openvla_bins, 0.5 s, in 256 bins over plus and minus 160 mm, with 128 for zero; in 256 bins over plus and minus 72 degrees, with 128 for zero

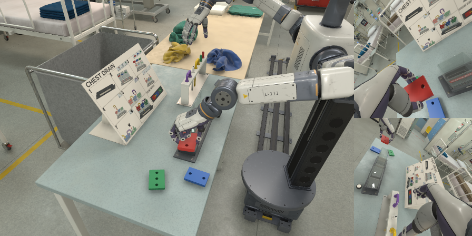R 98 -372 1125, -1 77 64, -71 44 -54, 96, tips 15 -12 123, 21 106 124, 4 106 125, -13 107 122, -28 104 102. L 36 72 794, 2 80 60, 98 10 -17, 49, tips 15 -14 125, 25 -77 125, 7 -78 125, -10 -42 56, -22 -42 51. Camera 724, 0 -77 -63

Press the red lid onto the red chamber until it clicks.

128 128 128 128 128 128 255 128 128 128 128 128 128 128 128 128 128 128 128 128 128 128 138 68 179 126 139 134 91 128 128 128 128 128 128 128 128 128 128 128 128 128 128 128
